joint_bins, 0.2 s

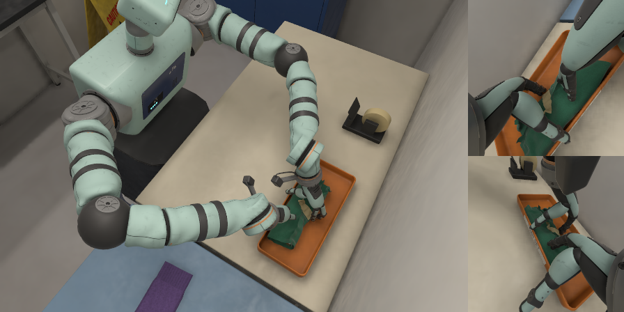R joints 114 64 -106 96 133 -48 28, 550 -125 47, -39 14 -91, 80 55 -26, 81, tips 10 -25 96, 18 94 102, 4 97 104. L joints 103 23 -76 64 100 -87 79, 613 -52 34, -28 3 -96, -94 20 28, 81, tips 13 10 103, 18 -88 105, 4 -90 105. Torso joints 149. Base. Camera 654 -457 883, -28 44 -85, 85 52 -1

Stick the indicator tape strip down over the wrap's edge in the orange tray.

128 128 128 128 128 128 128 255 128 128 128 128 128 128 128 128 128 128 131 127 137 128 127 134 255 128 128 128 128 128 128 128 128 128 128 128 128 128
